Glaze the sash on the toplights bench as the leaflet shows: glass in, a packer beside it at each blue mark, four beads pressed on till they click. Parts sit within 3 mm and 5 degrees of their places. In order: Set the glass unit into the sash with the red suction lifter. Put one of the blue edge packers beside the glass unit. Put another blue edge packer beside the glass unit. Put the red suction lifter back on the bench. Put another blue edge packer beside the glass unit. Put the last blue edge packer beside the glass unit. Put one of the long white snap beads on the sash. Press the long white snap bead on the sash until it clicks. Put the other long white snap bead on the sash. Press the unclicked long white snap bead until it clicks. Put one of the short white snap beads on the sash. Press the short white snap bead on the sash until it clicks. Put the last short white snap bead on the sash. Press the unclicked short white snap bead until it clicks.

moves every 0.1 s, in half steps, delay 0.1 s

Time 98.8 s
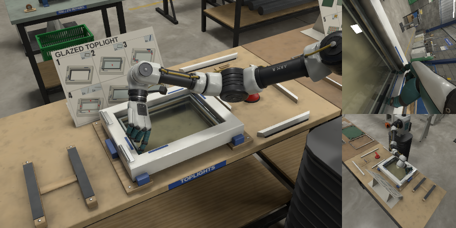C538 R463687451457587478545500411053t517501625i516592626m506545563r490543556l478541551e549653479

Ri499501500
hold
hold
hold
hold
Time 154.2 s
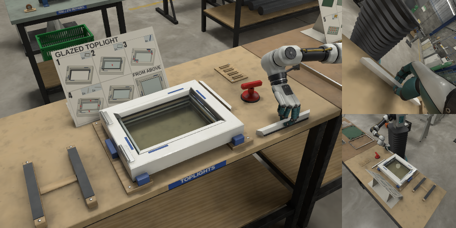C538 R598697485490598485544492411012t515533624i523561624m507559626r490540560l479540555e667650521

R453408508500530500500
R441404508501536498500
R435410509500540497500i500496499r499501499l500501498
R435420509498542499500
R435438509500542500500
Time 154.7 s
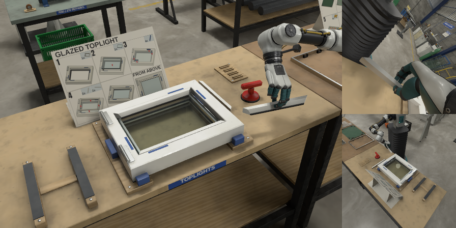C538 R587676488487599489521492403012t516534624i523561624m507559626r490541557l479541552e662642523

R437458510500540500500r500501499
R435474509499540502500
R434488510499542502500
R437494510500542503500
R437496510500540503500
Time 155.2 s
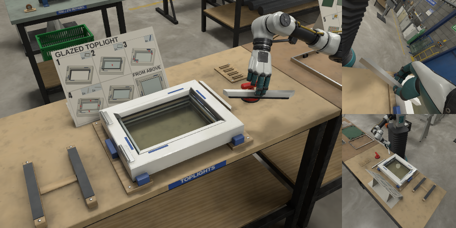C538 R570667491485599492486490402012t516534624i524561624m507559626r490542556l478542551e653646518

R437496510500540503500
R435498509498540503500
R437498510498540503500
R437498510499540504500
R437500510499540504500
